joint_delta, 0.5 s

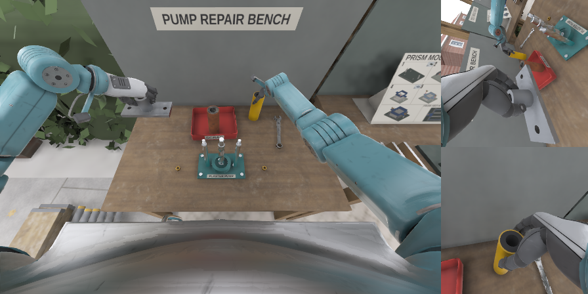R joints 61 6 -37 33 10 -46 73, 724 -199 145, 27 33 -91, 77 -64 -1, 68, tips 15 5 125, 21 88 126, 4 88 125. L joints 42 55 -28 116 68 -69 -40, 505 261 310, 47 17 -87, -34 94 0, 33, tips 15 -23 124, 20 -71 126, 4 -71 125. Torso joints 389. Base. Head 0 58. Camera 112 0 651, 53 0 -85, 0 -100 0

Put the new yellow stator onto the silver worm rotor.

R499501500503500498501486t500506500i500494500m500490500 L501501501502500499502485t499481495i499511497m500508498 B500500500
